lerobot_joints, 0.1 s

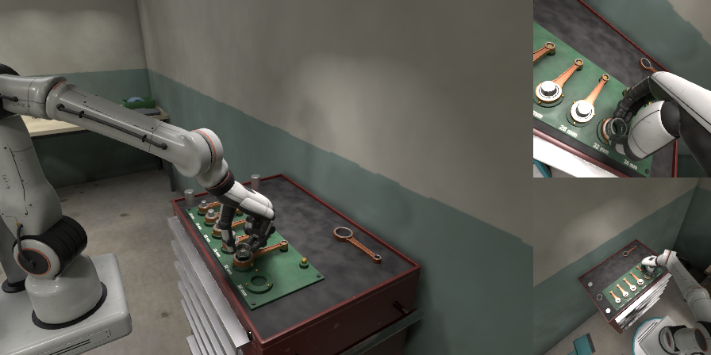R joints 34 -10 122 9 53 -60, 471 -181 69, -13 2 -99, 99 0 -13, 32, tips 21 39 176, 34 92 178, 9 93 178, -14 61 79, -31 59 72. Torso joints 475. Base. Camera 197 -810 562, 44 80 -41, 87 -48 -1
{"j1.pos": 33.6, "j2.pos": -9.9, "j3.pos": 121.7, "j4.pos": 9.4, "j5.pos": 53.2, "j6.pos": -60.4, "grip.pos": 24, "thumb_x.pos": 21.1, "thumb_y.pos": 38.7, "thumb_z.pos": 176.5, "index_x.pos": 33.6, "index_y.pos": 91.8, "index_z.pos": 177.9, "middle_x.pos": 8.5, "middle_y.pos": 92.6, "middle_z.pos": 177.7, "ring_x.pos": -14.2, "ring_y.pos": 61.3, "ring_z.pos": 79.3, "little_x.pos": -31.1, "little_y.pos": 59.0, "little_z.pos": 71.8, "t1.pos": 474.9, "forward.pos": 0.0, "left.pos": 0.0, "turn_left.pos": 0.0}

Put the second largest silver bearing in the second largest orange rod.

{"j1.pos": 33.4, "j2.pos": -9.2, "j3.pos": 121.6, "j4.pos": 9.0, "j5.pos": 53.1, "j6.pos": -60.0, "grip.pos": 13, "thumb_x.pos": 21.6, "thumb_y.pos": 49.4, "thumb_z.pos": 174.3, "index_x.pos": 32.9, "index_y.pos": 86.8, "index_z.pos": 176.7, "middle_x.pos": 8.8, "middle_y.pos": 88.0, "middle_z.pos": 176.1, "ring_x.pos": -14.6, "ring_y.pos": 61.0, "ring_z.pos": 79.3, "little_x.pos": -30.4, "little_y.pos": 58.7, "little_z.pos": 72.3, "t1.pos": 474.9, "forward.pos": 0.0, "left.pos": 0.0, "turn_left.pos": 0.0}
